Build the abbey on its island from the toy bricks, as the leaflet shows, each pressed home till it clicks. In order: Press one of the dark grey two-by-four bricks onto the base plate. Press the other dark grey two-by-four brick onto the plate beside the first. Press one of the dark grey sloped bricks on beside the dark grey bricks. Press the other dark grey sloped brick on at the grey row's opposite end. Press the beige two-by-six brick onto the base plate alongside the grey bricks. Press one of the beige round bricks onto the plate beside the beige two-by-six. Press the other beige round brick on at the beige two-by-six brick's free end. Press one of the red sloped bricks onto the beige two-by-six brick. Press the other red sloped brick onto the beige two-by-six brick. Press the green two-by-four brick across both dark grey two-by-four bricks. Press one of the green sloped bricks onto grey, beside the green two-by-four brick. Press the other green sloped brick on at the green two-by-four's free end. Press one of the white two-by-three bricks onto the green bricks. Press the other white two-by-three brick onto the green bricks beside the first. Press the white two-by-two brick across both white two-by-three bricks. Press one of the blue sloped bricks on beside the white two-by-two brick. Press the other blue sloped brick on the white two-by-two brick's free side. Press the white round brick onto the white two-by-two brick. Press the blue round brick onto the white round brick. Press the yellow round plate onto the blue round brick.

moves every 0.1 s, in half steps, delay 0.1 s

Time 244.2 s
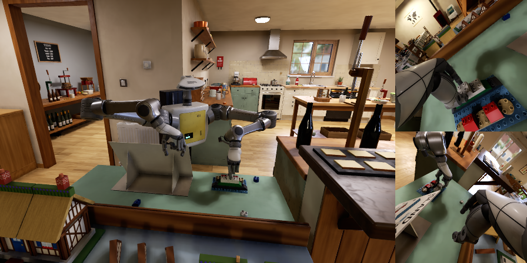C518 R473594461500600500599500487035t513515634i516585635m507547580r489544571e369552498 L544638490500600499516501599013t515470633i516429635m507451568r489453560e617582574

Lt505460482
Lt505460482
L501514504t502477492i504525491
L501508504t500498500i500503500
L501502504t500501500i500499500
L501498506
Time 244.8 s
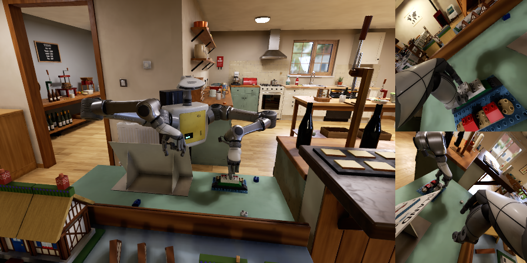C518 R474594461500600501599500487035t513515634i516585635m507547580r489544571e369552498 L544638490500600500516501599015t515471633i516429635m507451568r489453560e617582574

L501494506i501500500
L501488504t500501500i501500500
L501476504t499504500i500497500
L501460504t499509500i500492500m500501505r500502505e503464504
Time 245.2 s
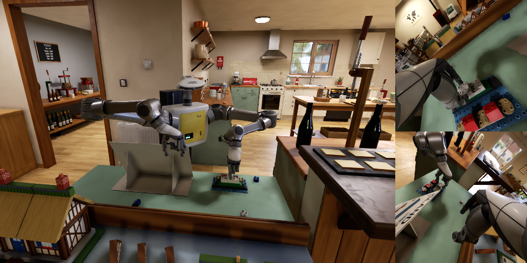C518 R474594461500600501599500487035t513515634i516585635m507547580r489544571e369552498 L545638490500600500516500599018t515472634i517426636m507451568r489453560e617581574

L515446513t498510500i499488499m500502508r500503507
L539434531t499509501i500491500m500501509r500502508
L562430550t499505500m500500506r500501506
L579430565t500502500i500499500m500500505r500501504
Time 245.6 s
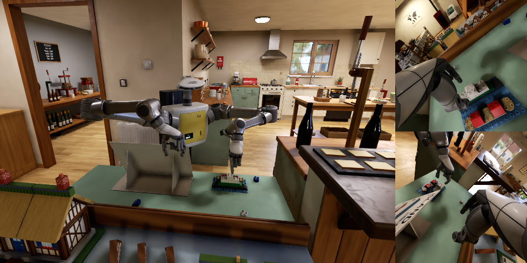C518 R473594461500600501599500487035t513515634i516585635m507547580r489544571e369552498 L548627493500600500516500599032t513482634i516415635m507453575r489456567e619572579

L588434571
L593436573r500500501e525446619
L593440574502498500500r500500501e515446621
L593442574
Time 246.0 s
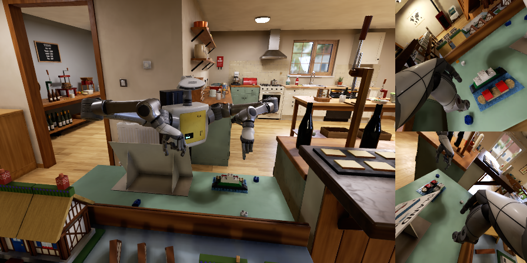C518 R474594461500600501599500487035t513515634i516585635m507547580r489544571e369552498 L566613507500600499516501599034t513484634i516414635m507453580r489457571e626562602

L593444573
L586448568500498500500
L576454560
L561462548
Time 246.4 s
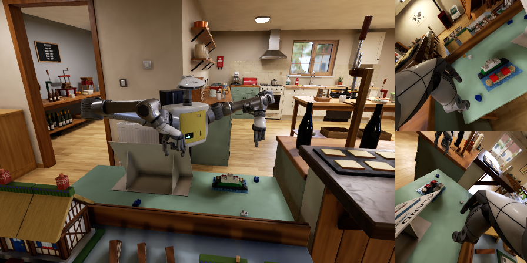C518 R474594461500600501599500487035t513515634i516585635m507547580r489544571e369551498 L585602521499600499514501599034t513484634i516414635m507453580r489457571e627554627

L546472535
L530482524
L517488515
hold
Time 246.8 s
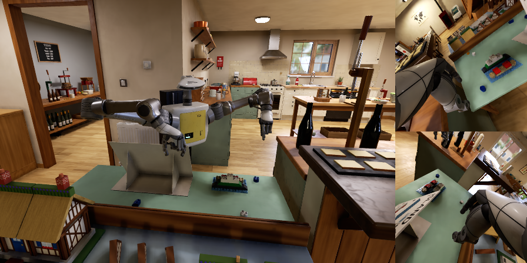C518 R474594461500600501599500487035t513515634i516585635m507547580r489544571e369551498 L596596529499600499514501599034t513484634i516414635m507453580r489457571e625552639

hold
hold
hold
hold
B500496493
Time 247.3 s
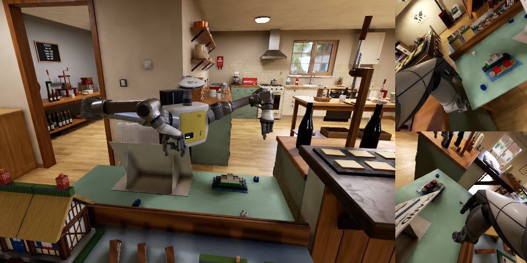C518 R474594461500600501599500487035t513515634i516585635m507547580r489544571e369551498 L596595529500600500514500599034t513484634i516414635m507453580r489457571e625551640

B499488480
B497478465
B496469452
B495462441
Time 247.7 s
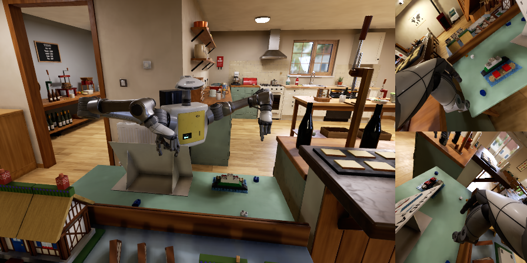C518 R463593459499600500598501481035t513515634i516585635m507547580r489544571e360551502 L589595521499600499519501598034t513484634i516414635m507453580r489457571e623551629

B494457432
B493454427
B493453425
B493455428
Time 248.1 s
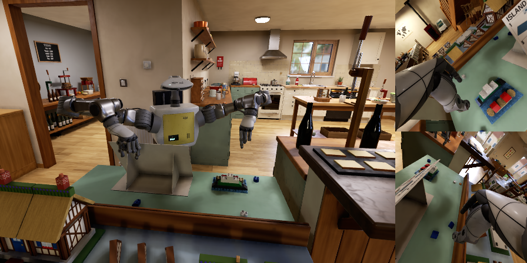C518 R418594456500600501593500463035t513515634i516585635m507547580r489544571e326552518 L554595492499600500538500593034t513484634i516414635m507453580r489457571e608551592

B494458433
B495463441
B496471453
B497479466
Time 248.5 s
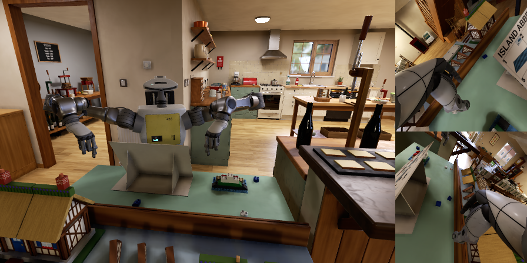C518 R372594462501600501584500445035t513515634i516585635m507547580r489544571e295552541 L513595471500600500555500583034t513484634i516414635m507453580r489457571e587551558

B499488481
hold
hold
hold
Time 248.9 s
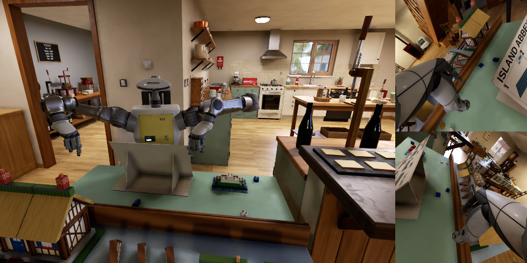C518 R358594466500600500580500440035t513515634i516585635m507547580r489544571e286551549 L499595465500600500561500579034t513484634i516414635m507453580r489457571e578551548

hold
hold
L498498502
hold
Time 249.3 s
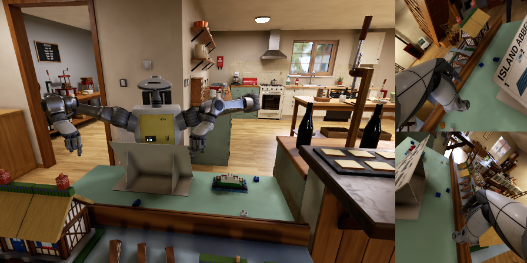C518 R359594466500600501580500440035t513515634i516585635m507547580r489544571e286551549 L499595466499600500561500579034t513484634i516414635m507453580r489457571e578551548

hold
L491506498500504500500i500501500
L480514492500508500500t500495500i500506500m500500499r500500499
L463528481500518498500t500499500i500501500m499500500r500499500
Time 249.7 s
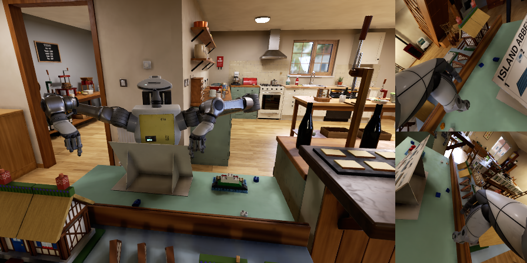C518 R359594466500600500580500440035t513515634i516585635m507547580r489544571e286551549 L499596465499600500561500579034t513484634i516414635m507453580r489457571e578552547

L447540470500528498500t500497500i500503500r500500499
L428554460500544500500t500501500i500498500m500500501r500500501
L417562454500558502500
L410568449498568502500i500498500
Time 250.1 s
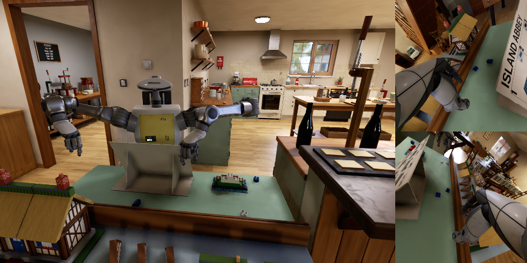C518 R359594466500600500580500440035t513515634i516585635m507547580r489544571e286551549 L488604459501600500576499564030t513482634i516417635m506453580r489456571e573557533

L408568450498574500500
L408570452498578500500e408564384
L410570451498578500500e391566388
L410572449498576500500e376570397
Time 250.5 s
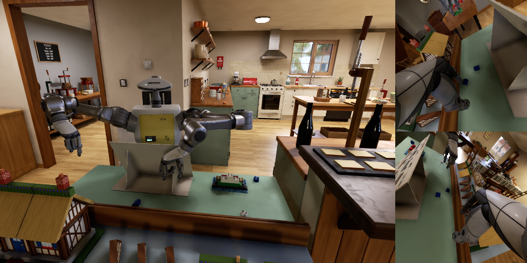C518 R359594466500600500580500440035t513515634i516585635m507547580r489544571e286551549 L468619448500600501599500516032t513483634i516416635m507453580r489457572e558569509

L413572453498570500500e367566409
L422572457498558500500e371558431
L435568464498544500500e381546447
L454558475498528500500
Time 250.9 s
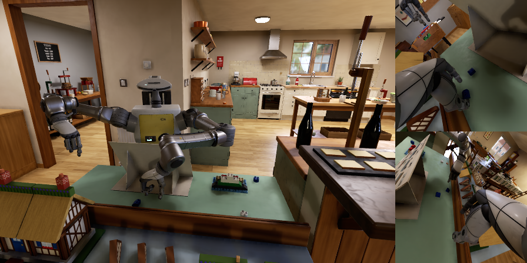C518 R359594466500600501580500440035t513515634i516585635m507547580r489544571e286551550 L450635438500600501594501466032t513483634i516416635m507453580r489457572e530583490

L472550483496516501500
L488536492
L498526498
L502512502
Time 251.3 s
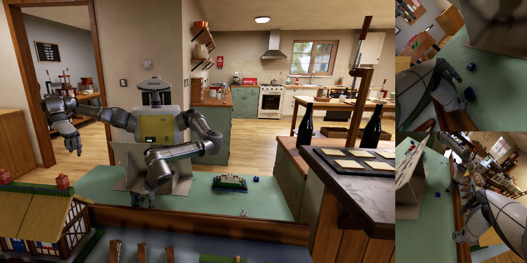C518 R359594466500600500580500440035t513515634i516585635m507547580r489544571e286552549 L442646434499600501588501452032t513483634i516416635m507453580r489457572e517590486

hold
hold
hold
L500506502500500498500t501497500i500503500
L500514500t501495500i500505500
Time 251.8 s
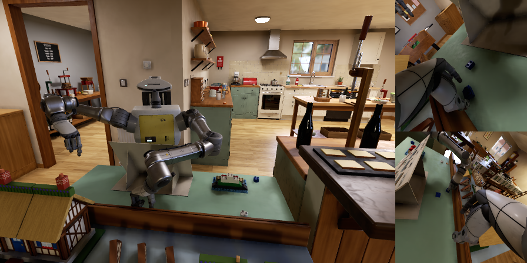C518 R359594466500600501580500440035t513515634i516585635m507547580r489544571e286552549 L442648434499600500588500453032t513483634i516416635m507453580r489457572e517591486

L500522502500498500500
L500524502500498500500t501497500i500504500
L500518502t501497500i500504500
L500510502i500504500
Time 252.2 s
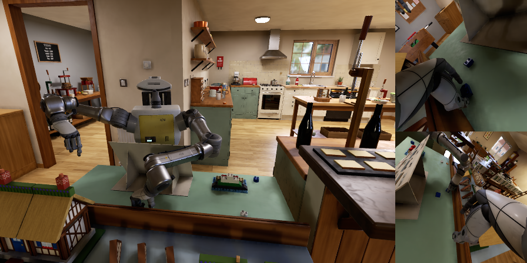C518 R359594466500600501580500440035t513515634i516585635m507547580r489544571e286552549 L442653433500600500589500453025t514478634i517420635m507453580r489457572e516593486

Lt501497500i500504500
Lt501497500i500504500
Lt501497500i500504500
Lt500497500i499504500
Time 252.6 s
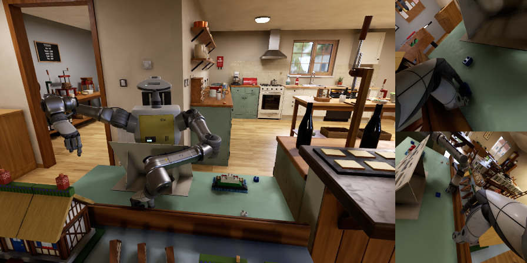C518 R359594466500600501580500440035t513515634i516585635m507547580r489544571e286552549 L442654433500600500588500453020t514475634i517425635m507453580r489457572e516594486

Lt500497500i499504500
Lt500500501i500502500
Lt501486497i502515496m500500498r500500498
Lt503469489i505530488m500500496r500500497
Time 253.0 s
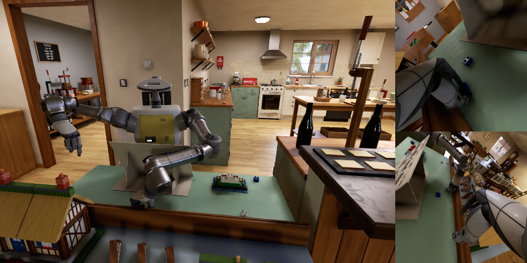C518 R359594466500600501580500440035t513515634i516585635m507547580r489544571e286552549 L442654433500600500588500453017t515473634i516428636m507453580r489457572e516594486

L502496502t505457481i508540480r500500497
L505488503500498500500t505459481i508539480m500500497r500500497
L509476506500496502500t505458481i509541479m500500497r500500497e513484503
L528464517498488502500t505459481m500500497r500500497
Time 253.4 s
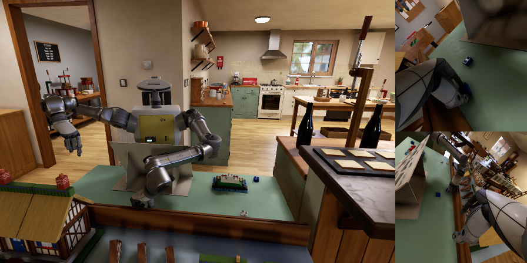C518 R359594466500600501580500440035t513515634i516585635m507547580r489544571e286552549 L442653433500600500589500454013t515470634i516429635m507453576r489456568e516594486

L553458530498480500500t504459481m500500497r500500497
L580458542500470500500t504459481m500500497r500499497
L599460551502460500500t504459481m500500497r500499497e628470563
L608466555502452502500t504459481i508542478m500500497r500499497e636464582
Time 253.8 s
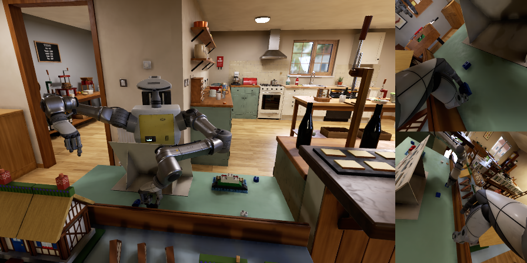C518 R359594466500600501580500440035t513515634i516585635m507547580r489544571e286552549 L452646438500600499594499467013t515470634i516429635m507453573r489456564e533588492

L610470557500446502500t504459481m500500497
L612474558500442500500t504459481m500499498r500499498
L615476560502438500500t504459481m500499498
L612476558502436502500t504459481m500499499r500498499
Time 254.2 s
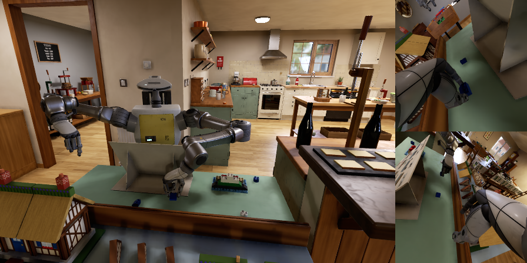C518 R359594466500600501580500440035t513515634i516585635m507547580r489544571e286552550 L475639450500600499600500505013t515470634i517429635m507453569r489455561e561580511

L612476558502434502500t504459481e580452628
L610476559502434500500t504459481
L610476559500434500500t504459481
L610478559500434500500t504459481
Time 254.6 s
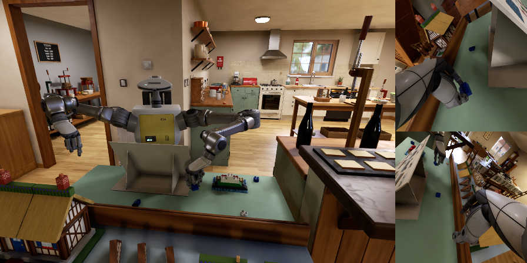C518 R359594466500600501580500440035t513515634i516585635m507547580r489544571e286552549 L499634462500600500586500551013t515470634i517429635m507452568r489453560e579571538

L610478557502436500500t504459481
L610478557502440500500t504459481
L612478556500444500500t504459481
L610482557500448500500t504459481
